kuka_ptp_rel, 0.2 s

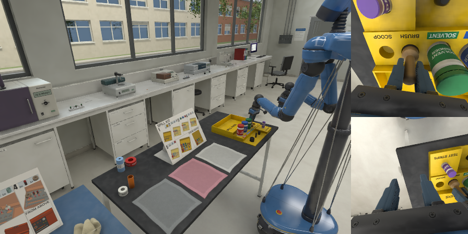R joints 1 -23 140 1 -105 -2, 318 -219 178, 21 1 -98, -1 100 0, 44. L joints -35 13 87 -5 -89 22, 484 -42 89, 20 -4 -98, 21 98 0, 25. Torso joints 817. Base. Camera -119 1595 832, 63 -67 -39, -74 -67 -3

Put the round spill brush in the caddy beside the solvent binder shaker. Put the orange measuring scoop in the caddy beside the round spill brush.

L: GRIP(37.7)
